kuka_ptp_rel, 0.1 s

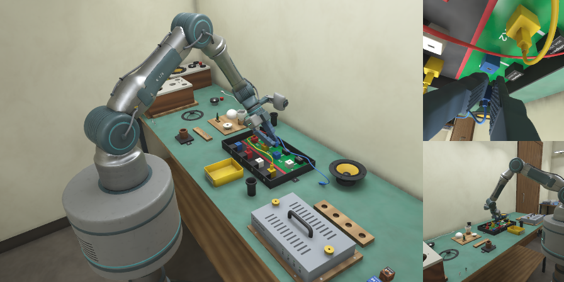R joints 5 53 94 -58 46 140, 615 -204 74, 0 -61 -79, 99 -11 8, 9. Torso joints 253. Base. Camera -368 -791 784, 62 60 -51, 65 -75 -10

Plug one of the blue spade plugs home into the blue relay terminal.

GRIP(0.0)
